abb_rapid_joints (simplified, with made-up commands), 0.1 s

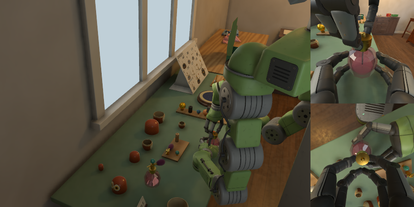R joints -10 -9 31 90 125 144 35, 448 -127 917, 2 4 -100, -15 99 4, 24, tips 18 -19 145, 18 21 146, -18 4 146, -18 -5 146. L joints -27 -14 8 78 97 -36 1, 428 -124 856, 48 -83 -29, -86 -50 -1, 60, tips 19 38 146, 18 -38 147, -18 -38 146, -18 39 146. Torso joints 809. Base. Camera -319 790 1766, 70 -50 -51, -57 -82 2
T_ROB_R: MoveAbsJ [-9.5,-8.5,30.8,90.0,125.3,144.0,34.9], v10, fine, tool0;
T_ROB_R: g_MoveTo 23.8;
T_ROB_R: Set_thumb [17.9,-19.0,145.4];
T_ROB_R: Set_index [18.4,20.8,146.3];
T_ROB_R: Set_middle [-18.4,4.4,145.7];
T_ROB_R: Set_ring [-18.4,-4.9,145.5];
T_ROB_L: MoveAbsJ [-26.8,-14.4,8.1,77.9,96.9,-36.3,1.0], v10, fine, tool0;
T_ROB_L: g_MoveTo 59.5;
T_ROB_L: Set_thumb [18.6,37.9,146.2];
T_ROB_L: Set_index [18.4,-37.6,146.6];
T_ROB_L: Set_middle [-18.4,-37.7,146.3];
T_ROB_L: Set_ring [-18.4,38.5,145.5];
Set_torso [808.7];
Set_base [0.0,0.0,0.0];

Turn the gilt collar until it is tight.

T_ROB_R: MoveAbsJ [-8.5,-7.1,25.9,94.4,124.3,144.7,62.5], v200, fine, tool0;
T_ROB_R: g_MoveTo 8.9;
T_ROB_R: Set_thumb [18.2,7.8,132.4];
T_ROB_R: Set_index [18.4,-18.2,125.2];
T_ROB_R: Set_middle [-18.4,-31.1,119.2];
T_ROB_R: Set_ring [-18.4,29.9,120.1];
T_ROB_L: MoveAbsJ [-26.8,-14.1,7.6,77.4,97.8,-36.3,0.1], v40, fine, tool0;
T_ROB_L: g_MoveTo 44.6;
T_ROB_L: Set_thumb [17.6,10.4,138.4];
T_ROB_L: Set_index [22.4,3.4,132.5];
T_ROB_L: Set_middle [-14.4,4.3,133.3];
T_ROB_L: Set_ring [-14.4,-3.4,132.5];
Set_base [0.2,0.1,0.0];
